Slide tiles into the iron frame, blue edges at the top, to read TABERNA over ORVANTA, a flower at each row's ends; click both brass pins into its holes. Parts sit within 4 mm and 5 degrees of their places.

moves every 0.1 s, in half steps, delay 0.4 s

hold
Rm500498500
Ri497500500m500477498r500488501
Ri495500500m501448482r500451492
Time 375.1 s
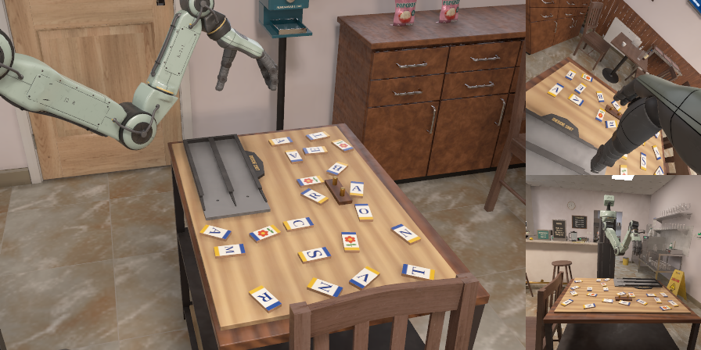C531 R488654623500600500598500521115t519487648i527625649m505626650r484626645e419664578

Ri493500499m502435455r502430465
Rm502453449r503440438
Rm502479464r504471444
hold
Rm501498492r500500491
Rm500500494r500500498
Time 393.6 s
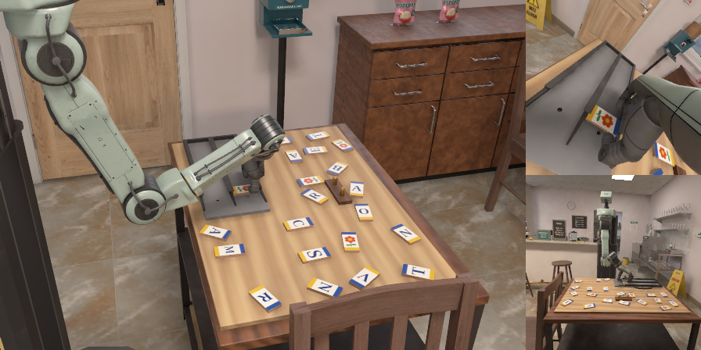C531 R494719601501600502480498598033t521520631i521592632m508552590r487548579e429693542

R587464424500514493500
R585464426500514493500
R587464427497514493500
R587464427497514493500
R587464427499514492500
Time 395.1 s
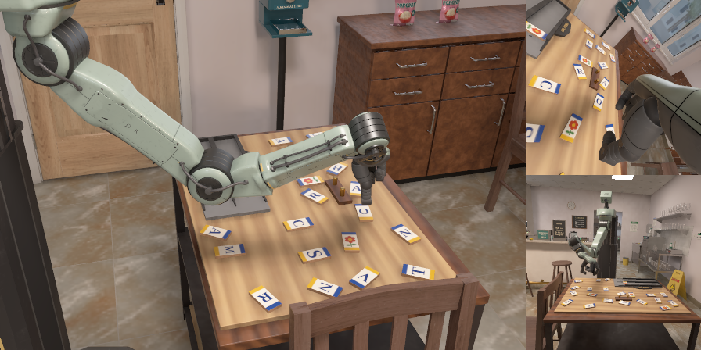C531 R566688539518598500518496598031t521522631i521591632m508552590r487548579e474661518

R566470446497512493500
R552478459497508493500
R538484471499506494500
R522492484
R509496494
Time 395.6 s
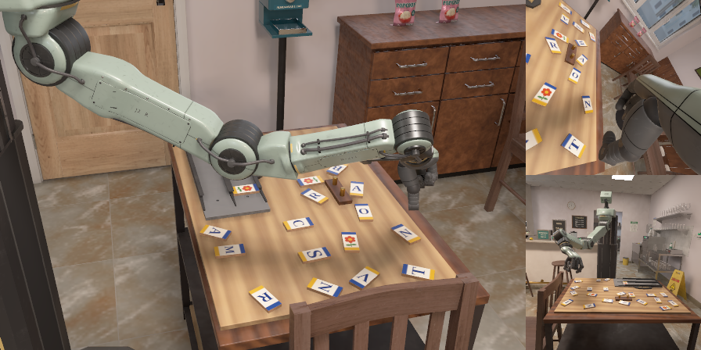C531 R588679520523597496530497595031t521522631i521591632m508552590r487548579e487638509

hold
hold
hold
hold
hold
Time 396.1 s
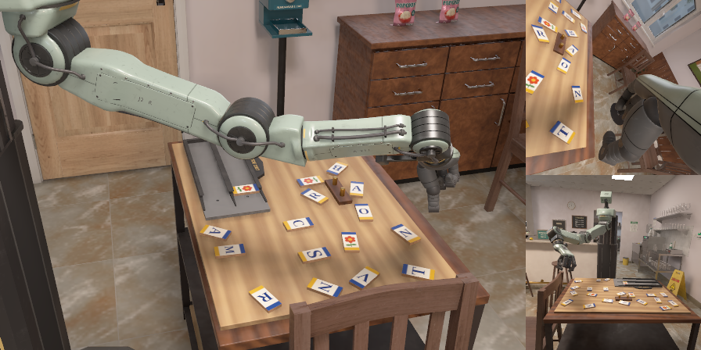C531 R593677516525597495533496594031t521522631i521591632m508552590r487548579e490629507

R500500503
hold
hold
hold
R500504500
R500512500e500516500
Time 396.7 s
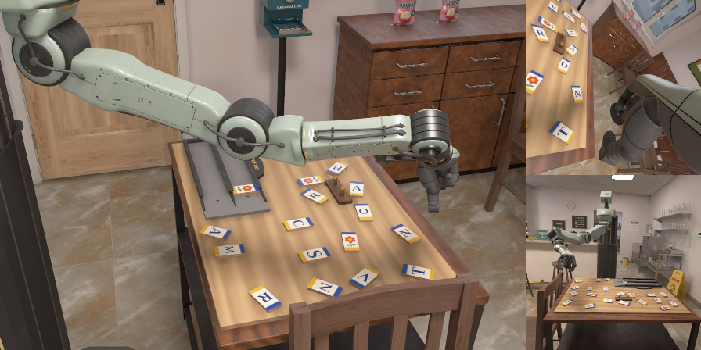C531 R593677516525597495533496594031t521522631i521591632m508552590r487548579e490629507

R500524500e500528500
R500534500e500538500
R501542498e500544500
R498552499e497548500
R500556500e497546500
R500548500e499544502
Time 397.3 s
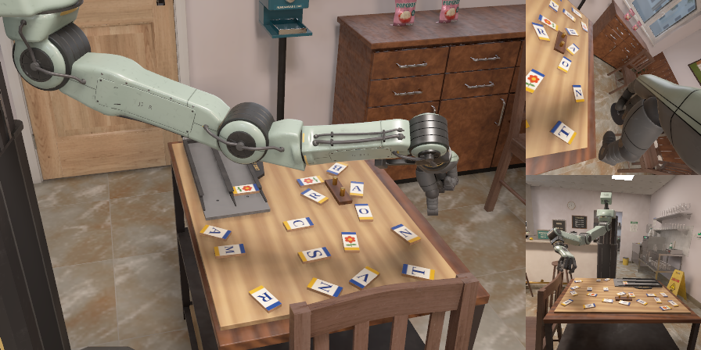C531 R593680516525597495533496594031t521522631i521591632m508552590r487548579e490633507

R500544500e499544502
R500542500e500544500
R500542500e500544500
R500540500e500544500
R500542500e500544500
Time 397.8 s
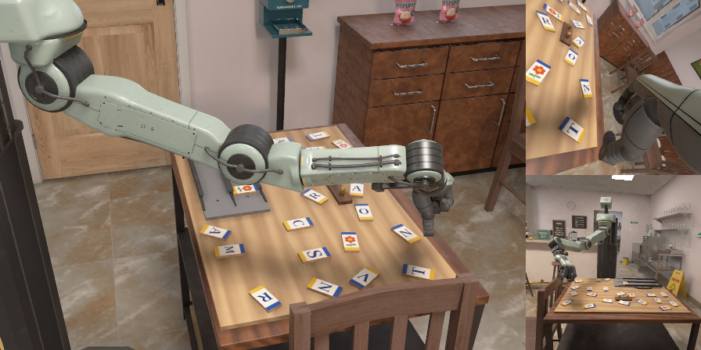C531 R593695516525597495533496594031t521522631i521591632m508552590r487548579e490647507

R500544500e499544502
R500544500e499544502
R500542500e500544500
R500542500e500544500
R500542500e500544500
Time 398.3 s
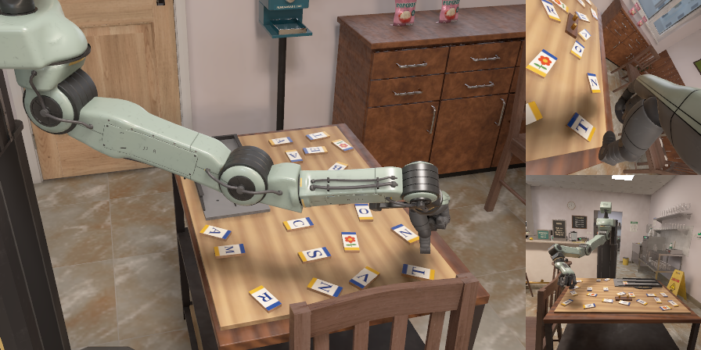C531 R593707516525597495533496594031t521522631i521591632m508552590r487548579e490660507

R500536500e500544500
R500526500e500538500
R500514500
hold
hold
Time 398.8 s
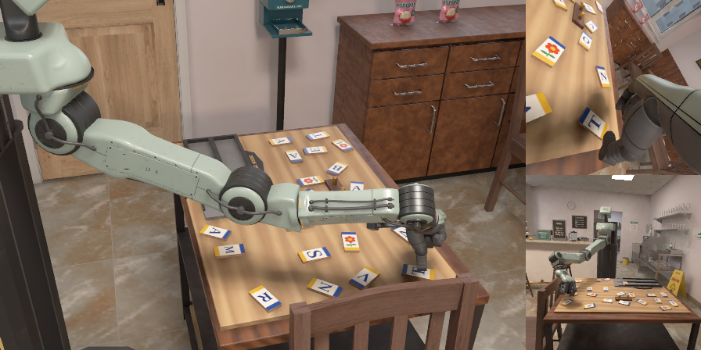C531 R593719516525597495533496594031t521522631i521591632m508552590r487548579e490672507

hold
hold
hold
R499524504
R498544506498502499500
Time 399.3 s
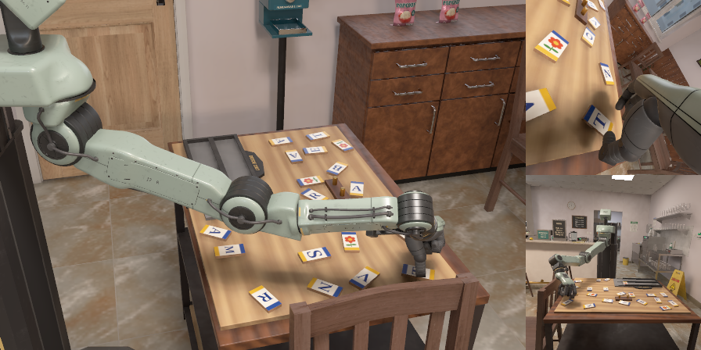C531 R593721516525597495533496594031t521522631i521591632m508552590r487548579e490674507

R499548504
R502536501
R500526500
R500518500
R500518500
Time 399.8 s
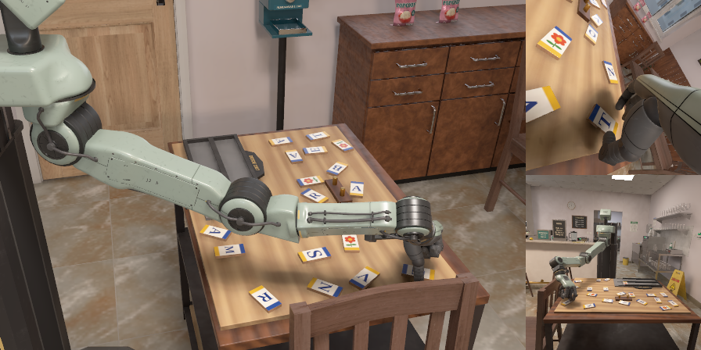C531 R593728517525597494534497594031t521522631i521591632m508552590r487548579e489677508

Rt501499501
hold
Rt501498502
Rt501501500i500497499
Rt501504499i501494499
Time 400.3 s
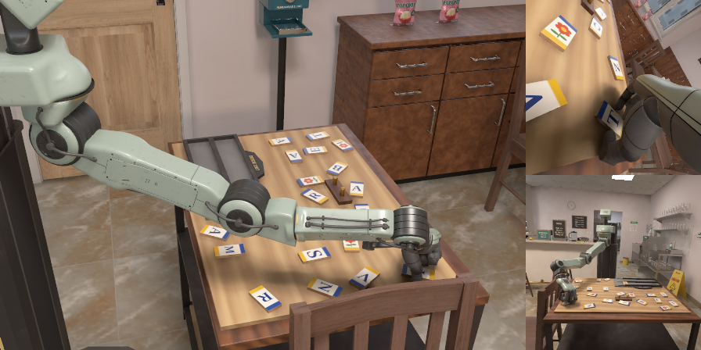C531 R593731517526596494534497594030t521522630i521591632m508552590r487548579e489677508

hold
hold
Rt501504500i501495500
Rt501504500
Ri501495500
Rt501503501i501496501
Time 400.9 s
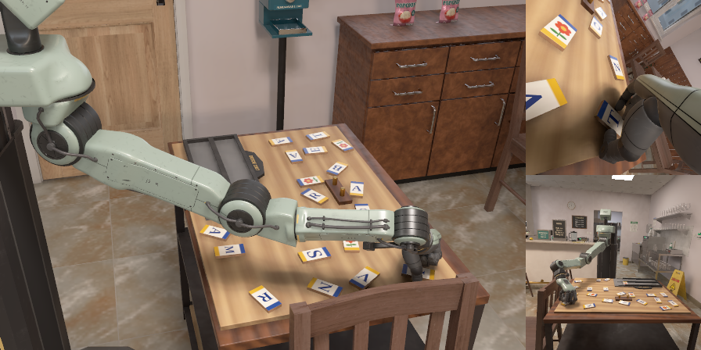C531 R593732517526596494534497594026t521525628i522588630m508552590r487548579e489677508

Rt501503501i500496501
Rt501500501i500500501
Rt501501499i500498499m500500499r500500499
Rt501503499i501495499m500500496r500500497
R498512499t501505499i501493498r500500496
R497502500m500500496
R497492500t501506499i501493499m500500496r500500497
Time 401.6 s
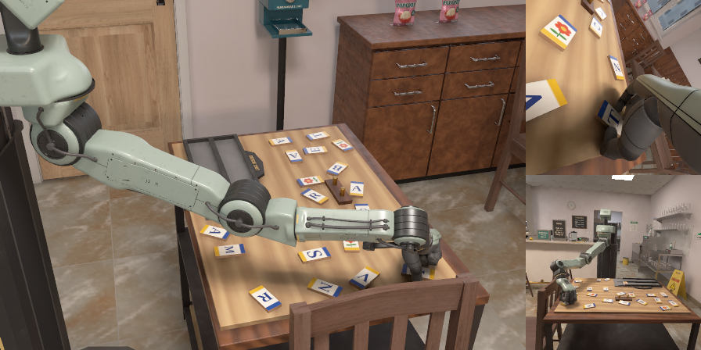C531 R593732517526596494534497594019t521529629i523583630m508552590r487548579e489677508

R500482500m500500496r500500497
R500472500t501505499i501495499m500500496r500500497
R496458502500502500500t500502499i500497499m500500496r500501497
R492448504500504500500m500500496r500501497
R486450509500510500500m500501497
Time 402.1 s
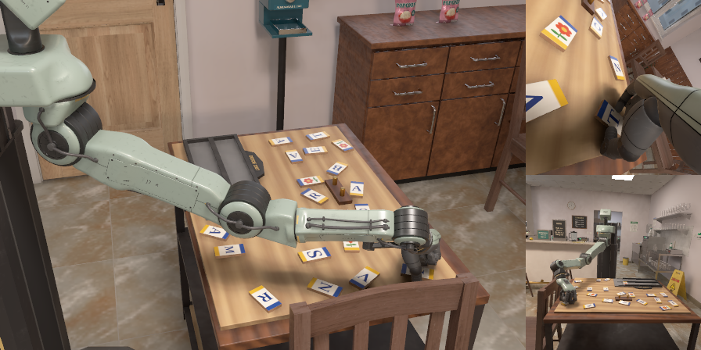C531 R593731517525597494534497594018t522530629i523581630m508553584r487548575e489678508

R481460513500516500500t500503499i501496499r499501498
R477466515500516500500t500504498i501495498m500501499
R474464518502518501500t500505498i501494498r500501498
R468462524502524501500t500506498i501493498m500500499r500502498
R464462526500528500500m500500499
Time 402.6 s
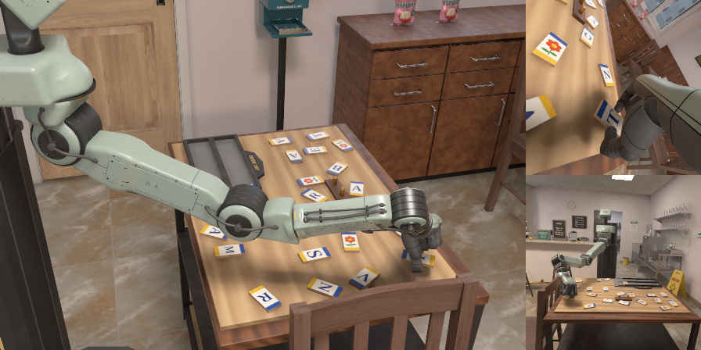C531 R591719518526596493539497592018t522530629i523582630m508553578r487549570e486685510

R465464524499526502500
R472470519499520502500i501493497
R482480512500514500500
hold
hold
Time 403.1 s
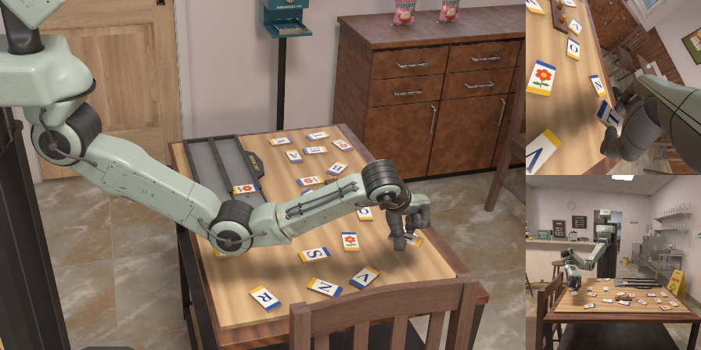C531 R582708524524596487558496581018t522530629i523582630m508554577r486552568e481697516

R500500500
hold
hold
hold
hold
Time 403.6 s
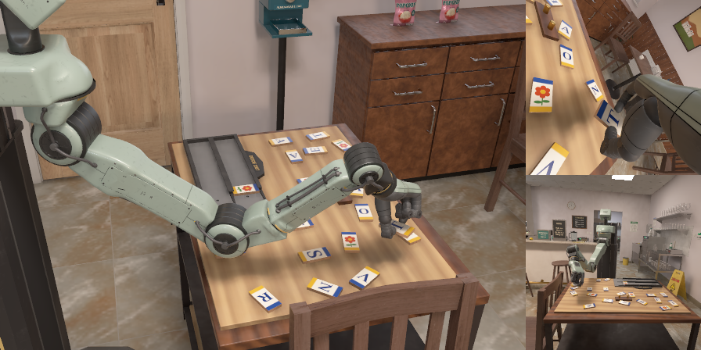C531 R579705526523596485565496576018t522530629i523581630m508554576r486552568e480698517

Re498494499
R500500500
Re494492501
R500502500
Re494490501
Re492488501
Re492486501
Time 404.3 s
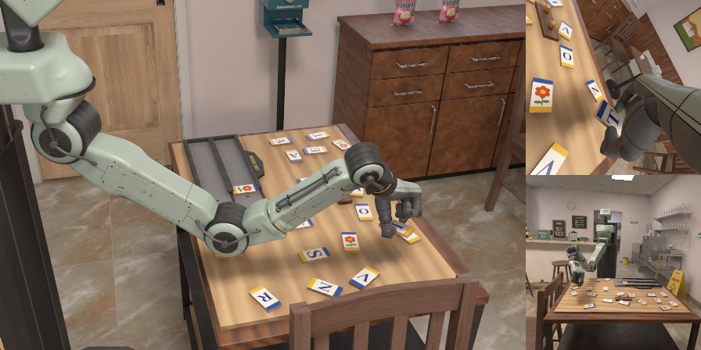C531 R579705526522596485565496576018t522530629i523581630m508554576r486552568e479697517

Re492488501
Re492486501
R500502500e492482501
Re489482502
R500500500500500500500e489480502
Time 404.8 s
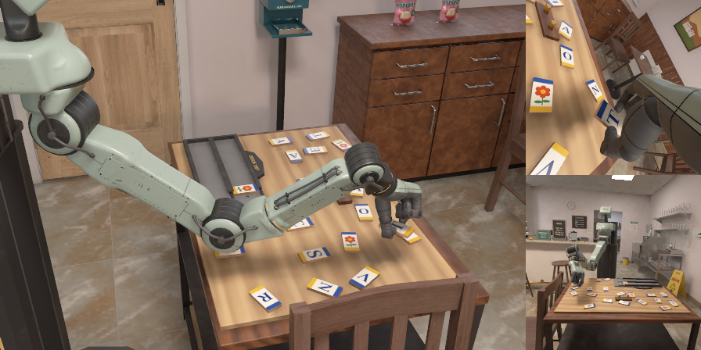C531 R579705526522596485565496576018t522530629i523581630m508554576r486552568e477694518

Re489480502
Re489478502
Re489476502
Re487474501
Re486474502
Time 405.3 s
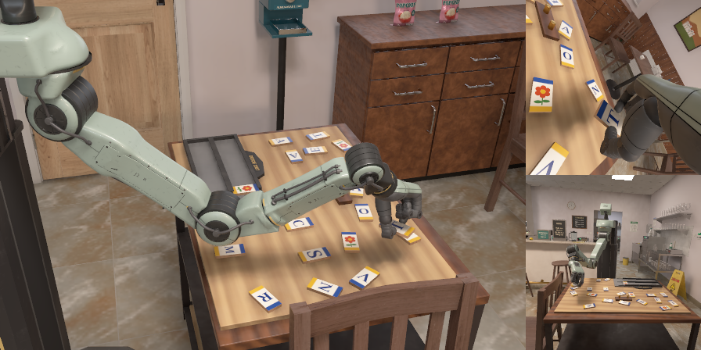C531 R579705526522596486565496576018t522530629i523581630m508554576r486552568e474689518

Re487474501
Re489474502
Re489474502
Re489472502
Re489470502
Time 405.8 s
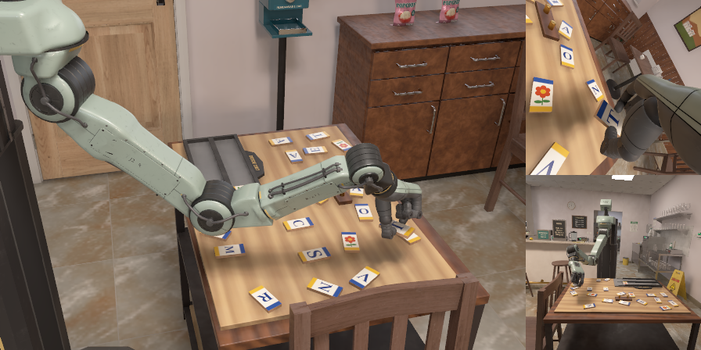C531 R579705526522596486565497576018t522530629i523581630m508554576r486552568e471681518

Re489470502
Re490470500
Re492470501
Re492470501
Re492468501
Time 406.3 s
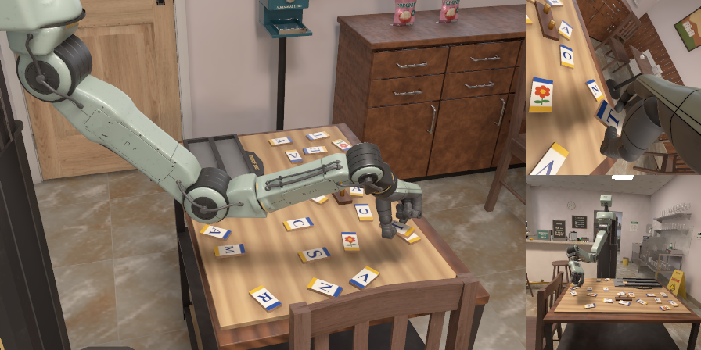C531 R579705526522596486565496576018t522530629i523581630m508554576r486552568e469675519

Re492466501
Re493466500
Re494466501
Re494464501
Re494462501
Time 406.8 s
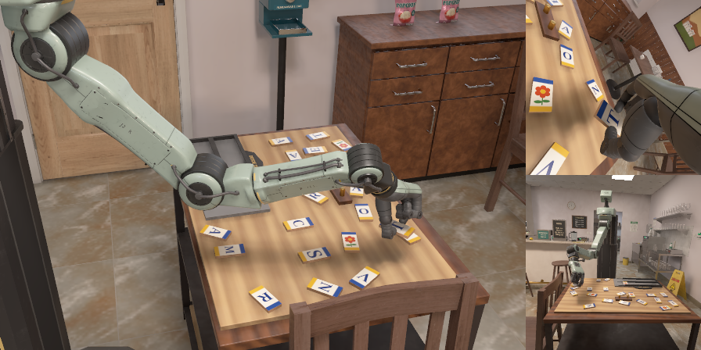C531 R579705526522596486565497576018t522530629i523581630m508554576r486552568e466664519

Re497462500
Re497462500
Re497462500
Re500460500
Re500458500
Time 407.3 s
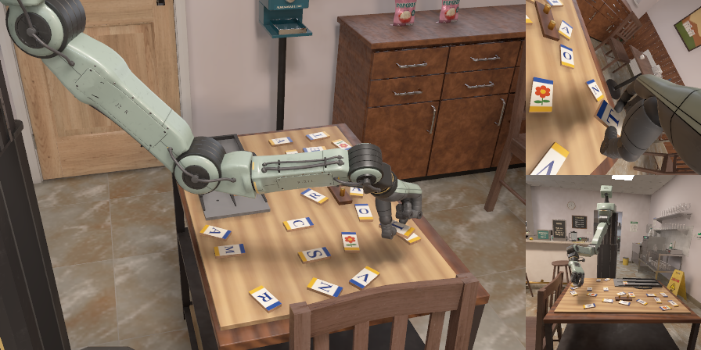C531 R579705526522596485565497576018t522530629i523581630m508554576r486552568e465654519

Re503458500
Re503460500
Re503466500
Re503470500
R500496500e503472500
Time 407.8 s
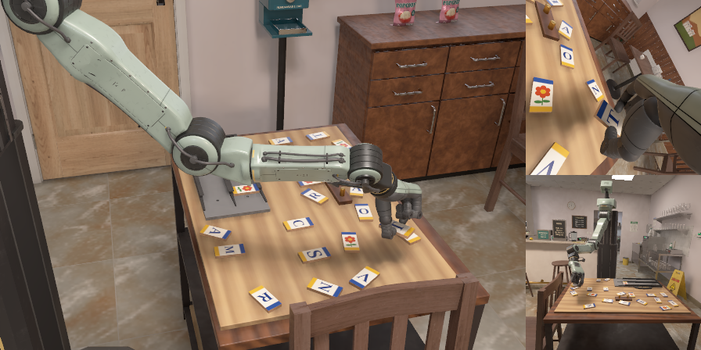C531 R579705526522596486565497576018t522530629i523581630m508554576r486552568e465644519

Re503472500
Re503476500
Re503480500
Re503482500
hold
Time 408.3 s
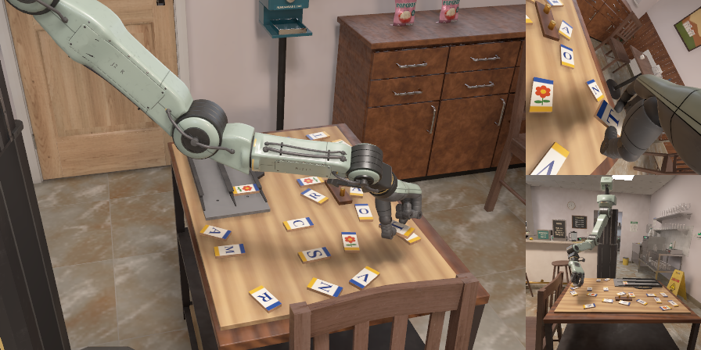C531 R579705526522596485565497576018t522530629i523581630m508554576r486552568e467633519

Re503488500
hold
hold
hold
Rt499507497i501493498m500500499
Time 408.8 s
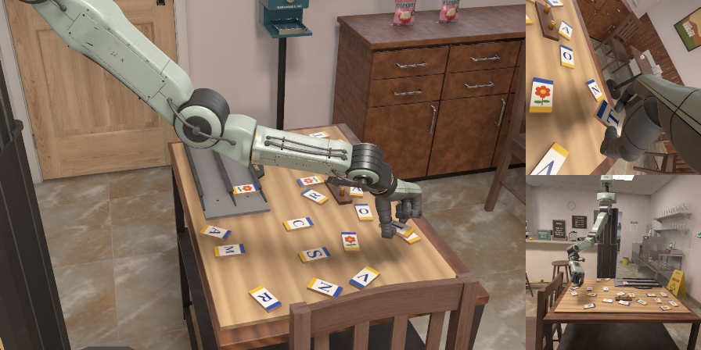C531 R579705526522596486565496576018t522530629i523581630m508554576r486552568e468629519

hold
hold
R490500507500508500500
R476502517500518500500
R460508525500528500500
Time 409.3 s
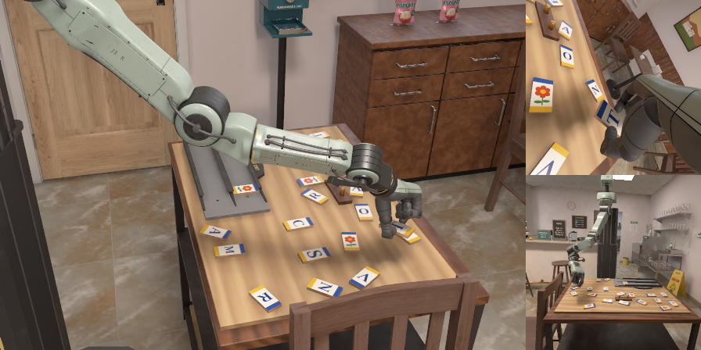C531 R579705526522596486565496576018t521530629i523582631m508554576r486552568e468628519

R453508530500534500500
R448510534500538500500
R447510536500540500500
R446512537499540502500
R446510537499542502500
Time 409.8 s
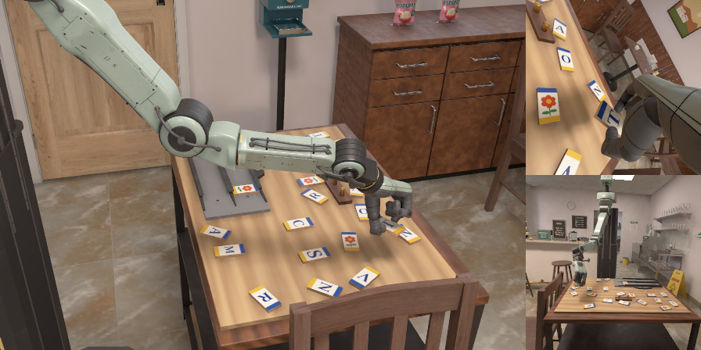C531 R573706530519597482576496564018t521531629i523582631m508554575r486552568e459637523

R443510538500542500500
R443510538500542500500
R443510538500542500500
R445512539499544502500
R442514539499544502500
